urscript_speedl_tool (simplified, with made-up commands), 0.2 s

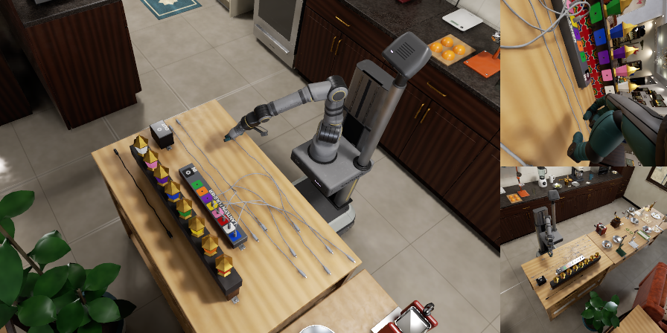R -12 1337 1165, -26 87 42, -82 3 -57, 14, tips 14 21 90, 15 59 92, 5 36 62. Base. Camera 1444, 4 80 60, 100 -5 0

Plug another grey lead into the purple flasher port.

speedl(in_tool([-0.055, -0.118, 0.149, 0.04, -0.43, -0.21]), a=5)
rq_move(209)
set_thumb([0.000, 0.000, 0.000])
set_index([0.000, 0.000, 0.000])
set_middle([0.000, 0.000, 0.000])
set_base([0.000, 0.000, 0.00])
